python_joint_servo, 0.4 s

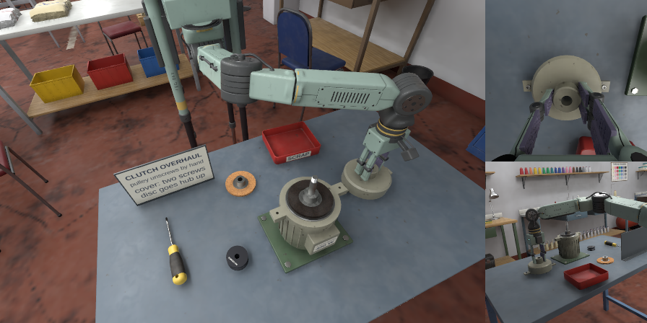R joints 3 103 -100 72 -75 84 63, 752 331 76, 0 0 -100, 6 -100 0, 42. Torso joints 616. Base. Camera 1074 -124 628, -66 16 -74, 32 95 -8
arm.servo_j([0.059, 1.794, -1.750, 1.261, -1.304, 1.474, 1.108])
arm.gripper.move(0.042)
torso.move(0.616)
base.move(0.000, 0.000, 0.000)

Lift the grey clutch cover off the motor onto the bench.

arm.servo_j([0.060, 1.781, -1.759, 1.265, -1.315, 1.460, 1.110])
arm.gripper.move(0.033)
